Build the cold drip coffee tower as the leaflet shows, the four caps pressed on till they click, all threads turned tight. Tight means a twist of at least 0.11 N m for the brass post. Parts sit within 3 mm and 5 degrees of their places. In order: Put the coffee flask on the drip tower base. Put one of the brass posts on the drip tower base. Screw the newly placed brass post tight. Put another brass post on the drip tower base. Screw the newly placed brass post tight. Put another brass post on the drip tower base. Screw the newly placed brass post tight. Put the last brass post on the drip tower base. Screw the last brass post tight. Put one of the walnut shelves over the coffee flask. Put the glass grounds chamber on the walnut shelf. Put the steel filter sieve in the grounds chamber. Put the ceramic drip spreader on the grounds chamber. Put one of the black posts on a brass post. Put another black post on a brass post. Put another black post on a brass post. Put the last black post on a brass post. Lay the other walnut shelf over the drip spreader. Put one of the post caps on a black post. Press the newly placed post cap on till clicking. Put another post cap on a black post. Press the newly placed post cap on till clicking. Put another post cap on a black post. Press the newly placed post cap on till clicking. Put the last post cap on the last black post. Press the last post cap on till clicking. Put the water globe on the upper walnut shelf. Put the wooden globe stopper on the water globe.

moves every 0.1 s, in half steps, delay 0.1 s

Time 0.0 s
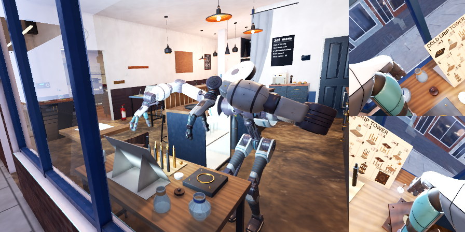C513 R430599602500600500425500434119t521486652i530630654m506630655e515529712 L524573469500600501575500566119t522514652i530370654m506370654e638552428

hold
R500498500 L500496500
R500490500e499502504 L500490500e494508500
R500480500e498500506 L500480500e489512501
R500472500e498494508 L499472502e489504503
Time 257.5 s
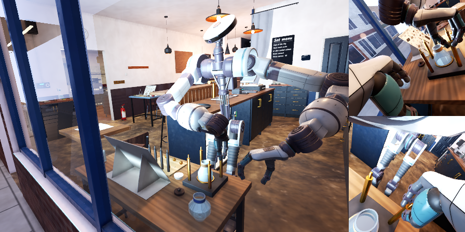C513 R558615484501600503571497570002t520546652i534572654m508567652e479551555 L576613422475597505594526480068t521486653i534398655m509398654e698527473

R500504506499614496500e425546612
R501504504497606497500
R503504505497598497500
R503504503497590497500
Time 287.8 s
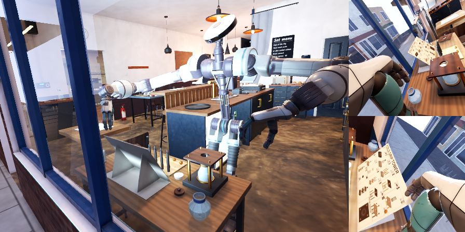C513 R385578549500600498513498401086t521505653i533611655m509611654e437522670 L577572424474596505594526480068t521486653i534398655m509398654e706506474

R410512548502498501500e493502479
R415526545e495510474
R422548543e496518468
R438570530499500502500e499526466
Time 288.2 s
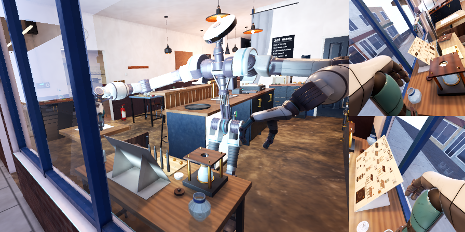C513 R366583559501600498514498401086t521505653i533611655m509611654e436522666 L577573424474596505594526480068t521486653i534398655m509398654e706506474

R459588522
R480604511
R493604502
R500604500
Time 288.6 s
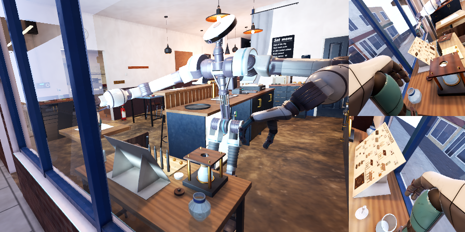C513 R358602563501600498514498401086t521505653i533611655m509611654e436530658 L577572424474596505594526480068t521486653i534398655m509398654e706506474

R500596500
R501572498e506524477
R502550499
R500524500
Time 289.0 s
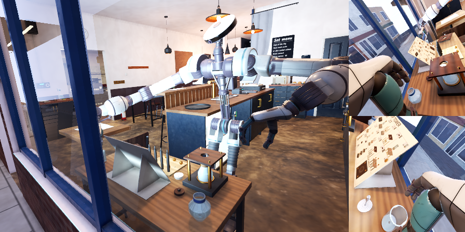C513 R358620563501600498514498401086t521505653i533611655m509611654e438538652 L577572424474596505594526480068t521486653i534398655m509398654e706506474

hold
hold
hold
R504516501
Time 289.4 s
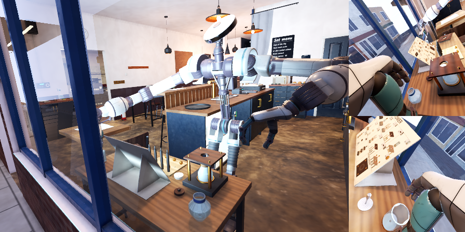C513 R358622563500600498514498401086t521505653i533611655m509611654e438539651 L577572424474596505594526480068t521486653i534398655m509398654e706506474

R506530502t500501500i500498500m500498500
R504538501t500504500i500495500m500495500
R500534500
R500532500t500504500i500495500m500495500
